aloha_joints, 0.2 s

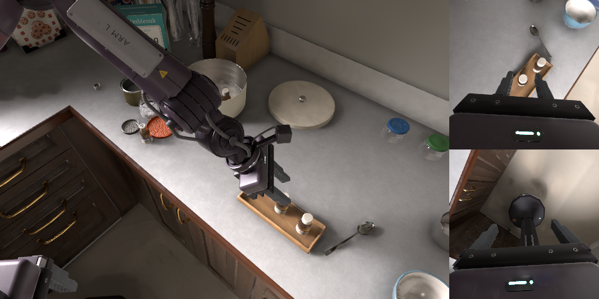R joints 157 13 -112 121 -46 52 -153, 307 15 272, 0 0 -100, 0 -100 0, 110. L joints -51 134 27 102 -23 -7 132, 632 279 104, 62 -11 -78, -16 -99 1, 44. Torso joints 775. Camera 498 -16 645, 3 60 -80, 100 -6 -1
[-0.898, 2.342, 0.478, 1.781, -0.399, -0.119, 2.302, 0.40, 2.735, 0.220, -1.948, 2.117, -0.801, 0.904, -2.665, 1.00, 0.775]

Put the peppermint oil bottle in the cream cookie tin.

[-0.903, 2.344, 0.478, 1.779, -0.396, -0.121, 2.301, 0.40, 2.735, 0.222, -1.950, 2.118, -0.801, 0.904, -2.668, 1.00, 0.775]
